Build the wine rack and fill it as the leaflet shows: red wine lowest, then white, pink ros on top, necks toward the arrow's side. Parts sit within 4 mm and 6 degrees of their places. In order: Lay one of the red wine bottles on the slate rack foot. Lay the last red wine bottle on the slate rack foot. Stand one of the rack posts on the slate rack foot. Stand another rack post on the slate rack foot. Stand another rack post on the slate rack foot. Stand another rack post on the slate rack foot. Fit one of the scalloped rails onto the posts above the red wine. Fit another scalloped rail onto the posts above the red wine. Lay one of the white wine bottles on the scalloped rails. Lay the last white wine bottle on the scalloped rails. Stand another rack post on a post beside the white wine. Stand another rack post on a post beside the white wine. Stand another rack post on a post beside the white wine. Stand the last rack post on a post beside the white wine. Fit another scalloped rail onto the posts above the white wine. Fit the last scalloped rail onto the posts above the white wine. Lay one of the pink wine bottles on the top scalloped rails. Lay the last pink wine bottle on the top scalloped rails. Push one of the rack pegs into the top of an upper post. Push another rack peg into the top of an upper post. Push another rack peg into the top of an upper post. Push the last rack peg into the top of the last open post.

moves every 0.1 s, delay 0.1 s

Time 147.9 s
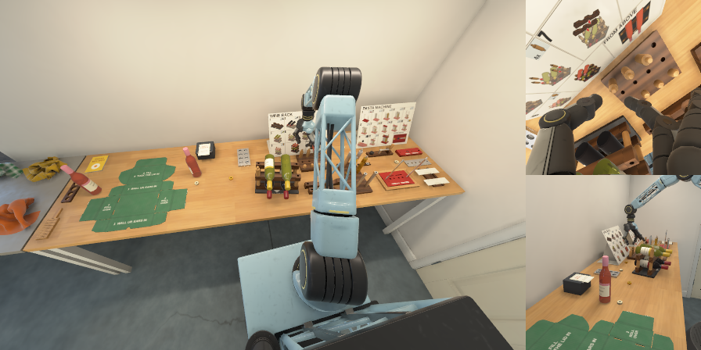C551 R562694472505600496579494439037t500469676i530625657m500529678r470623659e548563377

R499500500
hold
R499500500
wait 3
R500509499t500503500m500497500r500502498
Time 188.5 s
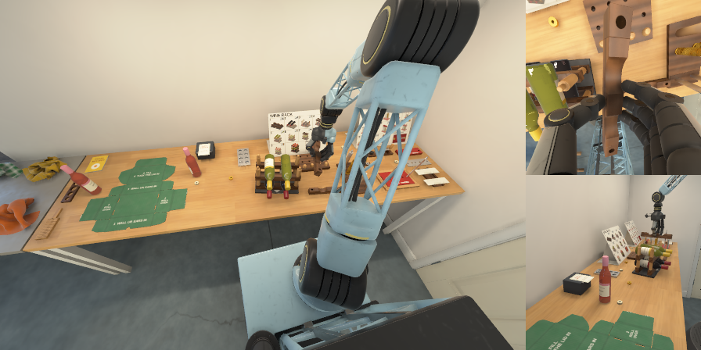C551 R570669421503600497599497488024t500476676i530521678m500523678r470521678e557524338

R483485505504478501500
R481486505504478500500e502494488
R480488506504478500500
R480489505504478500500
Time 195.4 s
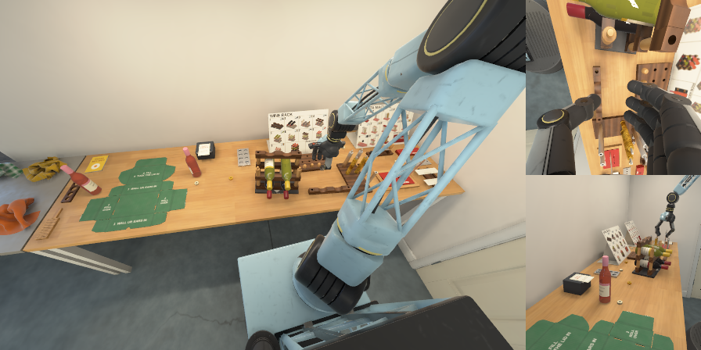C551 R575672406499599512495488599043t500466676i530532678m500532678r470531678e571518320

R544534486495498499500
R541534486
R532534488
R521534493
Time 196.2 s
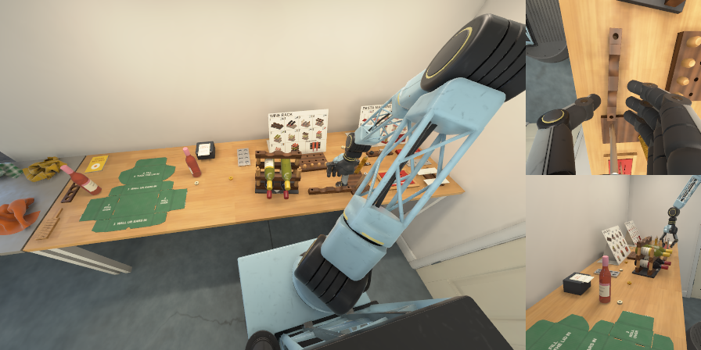C551 R599698399500600505493495600043t500466676i530532678m500532678r470531678e589532333

hold
hold
R499509501i500499500r500499500e505506505
R499519501t500504499i500497499m500498500r500497499
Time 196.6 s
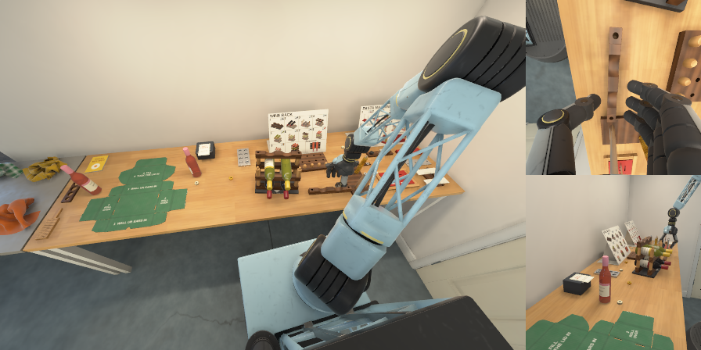C551 R599699399500600505493495600043t500466676i530532678m500532678r470531678e589532333

R500529501t500501500i500498500m500499500r500498500
R499532501t500502500
R499534500500500500500t500506499i500497499m500497499r500496499
R500533501t500501500i500499500m500499500r500499500
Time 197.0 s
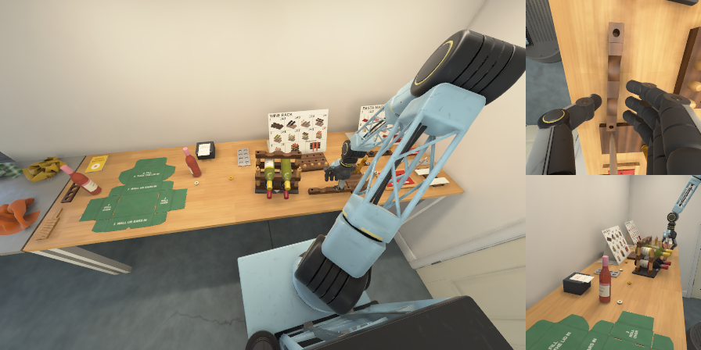C551 R599709399500600505493495600040t500468676i530530678m500531678r470530678e592539340

R500530501i500501500m500499500r500501500
R500525501i500501501
R499518500i500501500r500501500
R500513500
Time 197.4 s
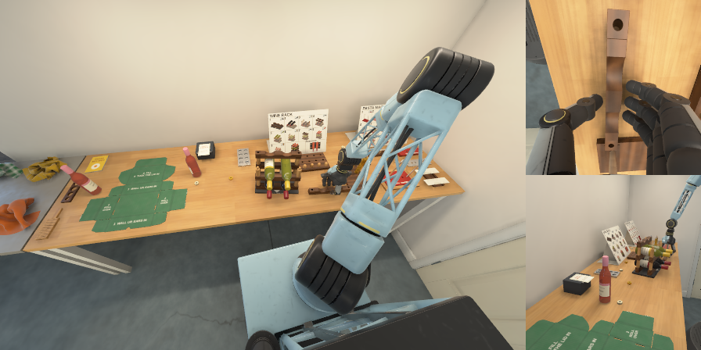C551 R599721400499600505493495600037t500469675i530529678m500530678r470529678e593547349

R500506500
hold
hold
hold
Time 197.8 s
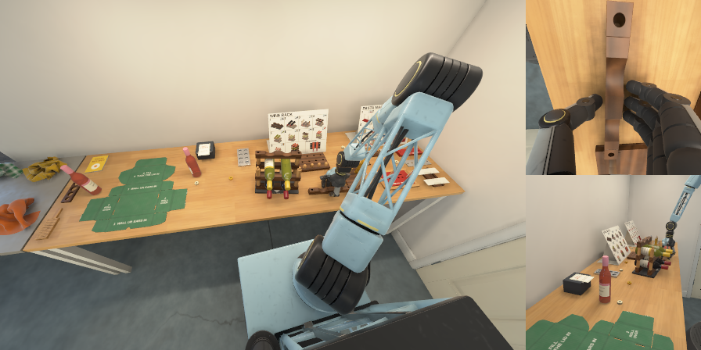C551 R599725400500600505493495600037t500469675i530530678m500530678r470529678e593549351

Rt500501500i500499500m500499500r500498500
Rt500504500i500495500m500496500r500495500
Rt500508500i500492500m500492500r500491500
Rt500509500i500490500m500490500r500495500
Rt500504500i500495500m500496500r500495500
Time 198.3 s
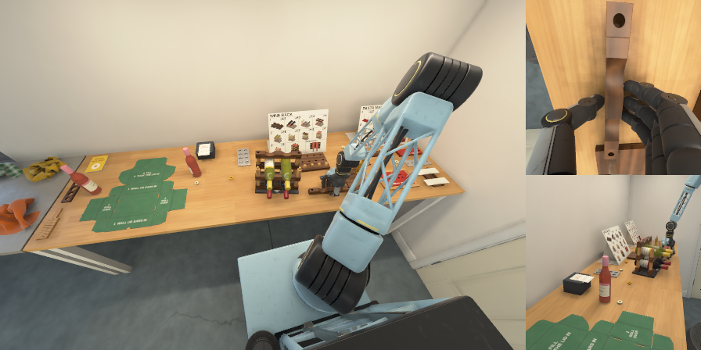C551 R599725400500600505493495600028t500474675i530524678m500525678r470524678e593549351

Rt500499500i500499500m500501500r500499500
Rt500510496i500495498m500496498r500494498
R500501500t500520492i500490496m500490497r500489496
Rt500527488i500486495m500486496r500485495
Rt500527488i500486495m500486496r500485495
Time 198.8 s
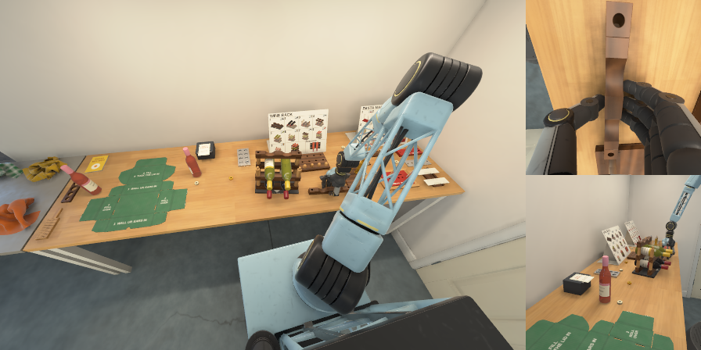C551 R599725400500600505493495600023t500476675i530522678m500522677r470522678e593549351

Ri500485495r500485495
hold
hold
R500488500i500486495
R500475500
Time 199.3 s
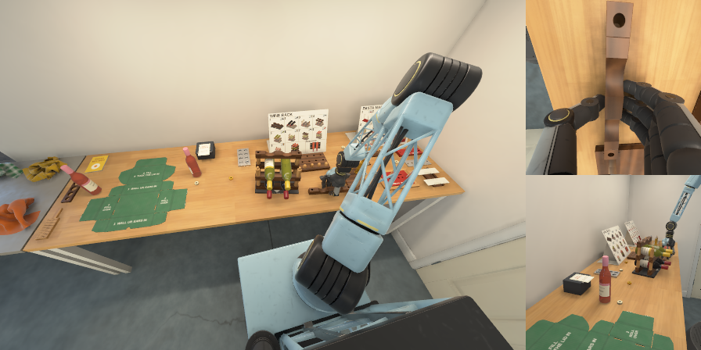C551 R599725400500600505493495600022t500477675i530522678m500522678r470522678e593549351

R500459500
R500449499500501500500
R500443500
R500441500500501500500
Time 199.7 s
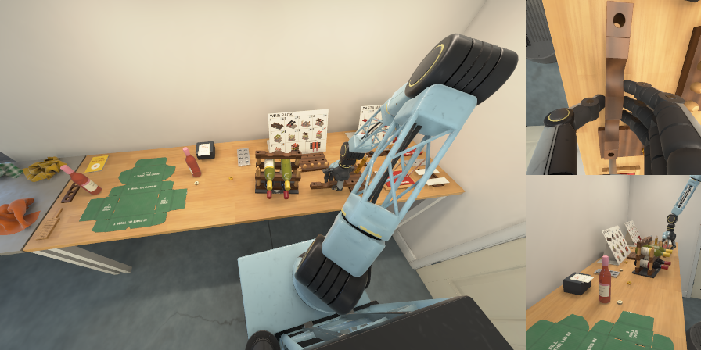C551 R598707400500600505494495600022t500477675i530522678m500522678r470522678e591539341

R499441500500501501500t500525489
R498441501500502501500e487471461
R491443502e483474465
R483446504500502500500e477476470
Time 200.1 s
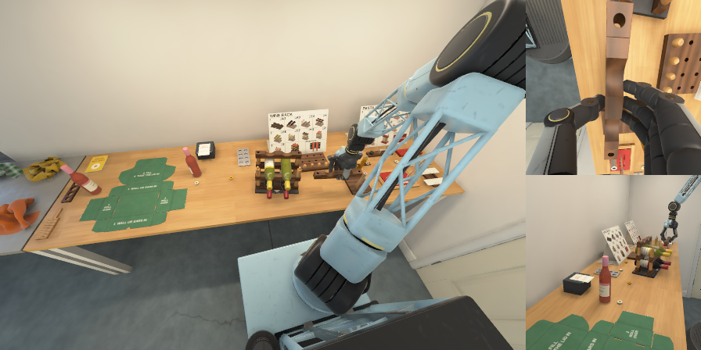C551 R598683400500600506496494600022t500477675i530522678m500522678r470522678e585526326

R471452506
R461459507500501500500
R452470509500501500500
R447479510
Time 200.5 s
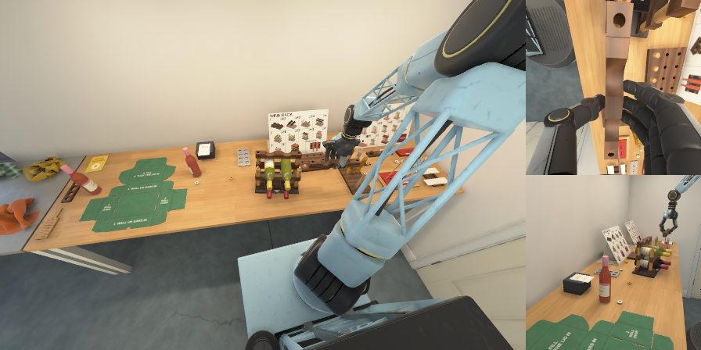C551 R585664402500600507497493600022t500477675i530522678m500522678r470522678e574517315

R445487510500502501500
R444492510
R443496510
R442499510501501500500
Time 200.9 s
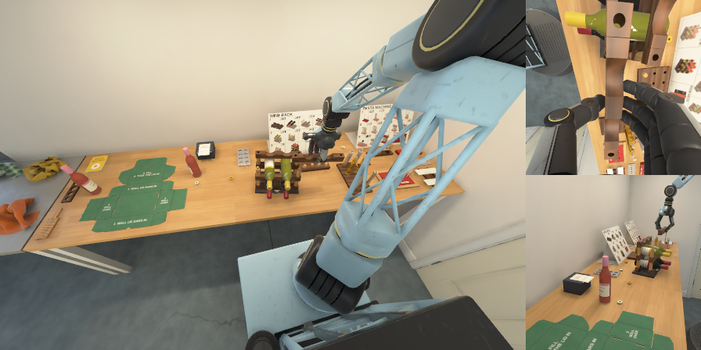C551 R562660406500600507499493600022t500477675i530522678m500522678r470522678e563514315

R442500510501502500500e484502511
R442500510
R443500510500501501500
R444500510
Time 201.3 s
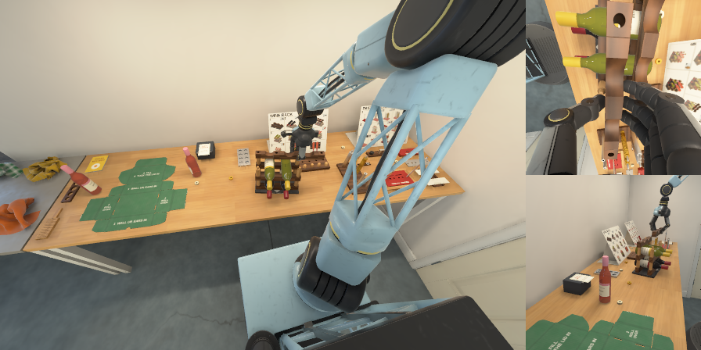C551 R538660410501600507501493600022t500477675i530522678m500522678r470522678e556514319

R448500509501501501500
R457501507
R474506505
R489512502
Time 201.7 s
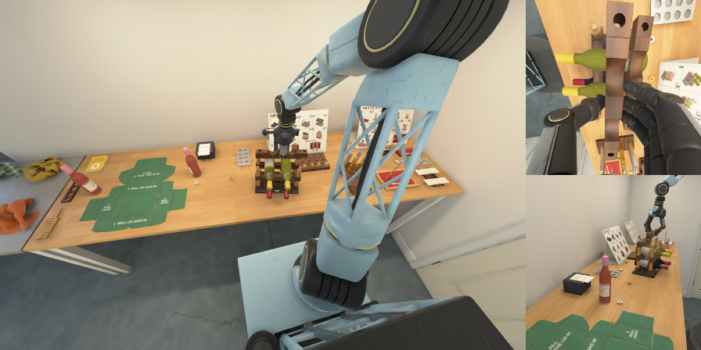C551 R519660414500600508503492600022t500477675i530522678m500522678r470522678e549516325

R498510500
hold
R500499499500500500500
hold
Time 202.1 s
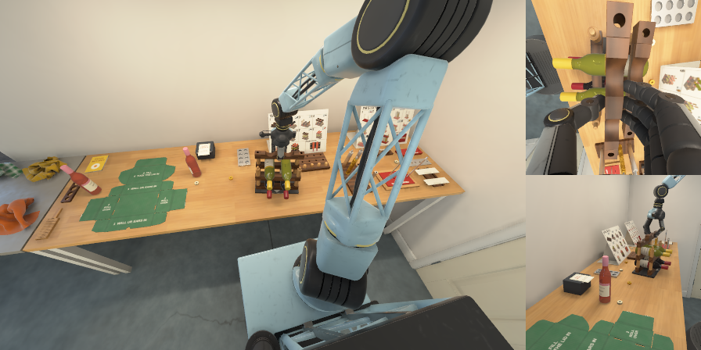C551 R517663414500600508503492600022t500477675i530522678m500522678r470522678e548517328

hold
R501499500
hold
hold
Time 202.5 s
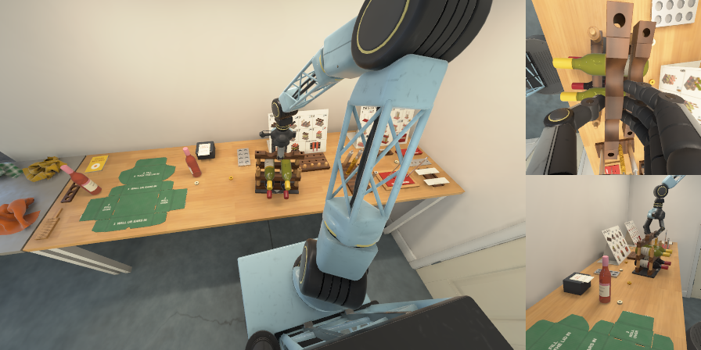C551 R517663414500600508503492600022t500477675i530522678m500522678r470522678e548517328

hold
R499504491
R499508482
R498511476
R499512477
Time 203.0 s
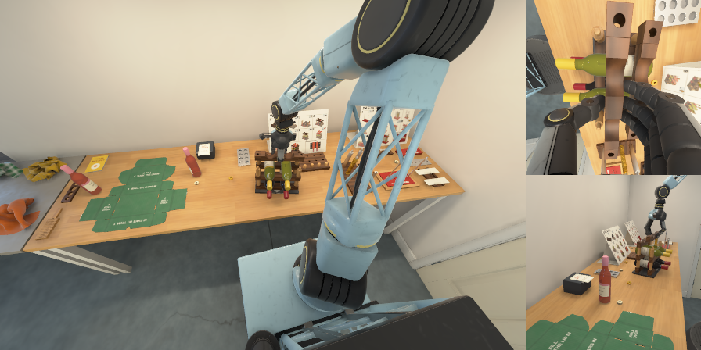C551 R517665411500600508503492600022t500477675i530522678m500522678r470522678e547516327

R499514485
R500513494
R500512499499500500500
R500509500
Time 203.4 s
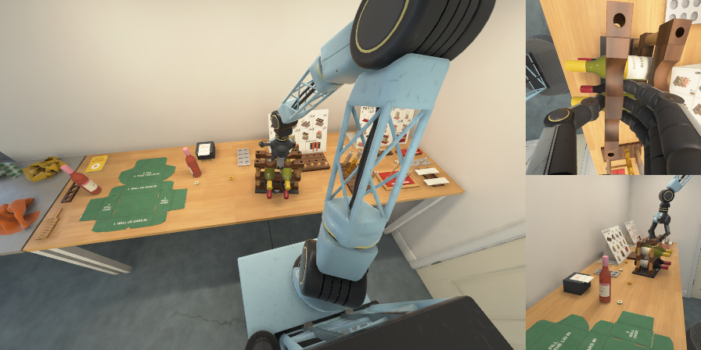C551 R517670404500600508503492600022t500477675i530522678m500522678r470522678e546516327

R500505500e503503506
Re503501502
hold
hold
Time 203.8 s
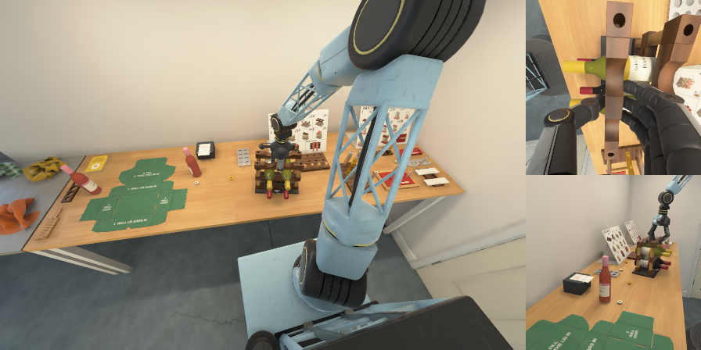C551 R517673404500600507503493600022t500477675i530522678m500522678r470522678e547518329

R500505500
R500509500
R500508500
hold
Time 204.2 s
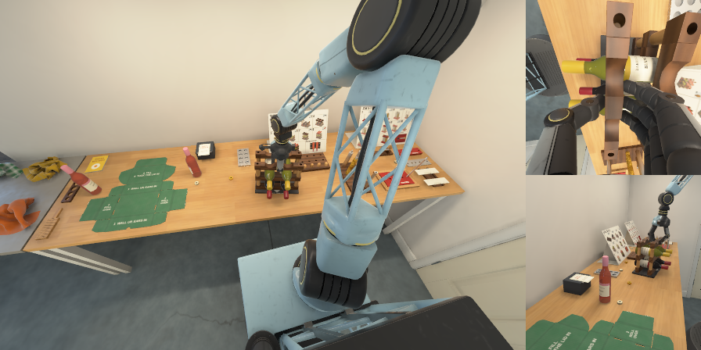C551 R517675404500600507503493600022t500477675i530522678m500522678r470522678e547518330

R500500499
hold
Rt500519493i500489497m500490497r500489497
Rt500506498i500496499m500496499r500496499
Rt500499500i500501500m500501500r500501500
R500500500
